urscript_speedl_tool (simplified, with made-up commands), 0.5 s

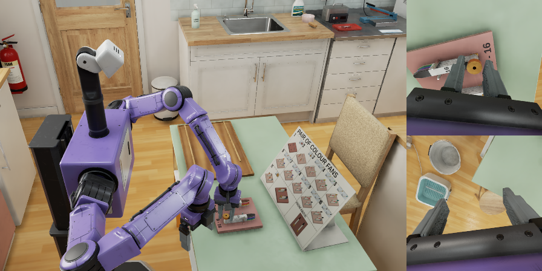R -8 859 739, 0 100 0, 66 0 75, 94. L 98 1055 1005, 0 100 0, -97 0 24, 33. Base. Camera 1910, 1 56 83, 100 -1 0

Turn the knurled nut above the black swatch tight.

right: speedl(in_tool([0.000, 0.000, 0.000, 0.00, 0.00, 0.00]), a=5)
right: rq_move(0)
left: speedl(in_tool([0.000, -0.001, 0.000, 0.00, 0.00, -0.01]), a=5)
left: rq_move(197)
set_base([0.000, 0.000, 0.000])
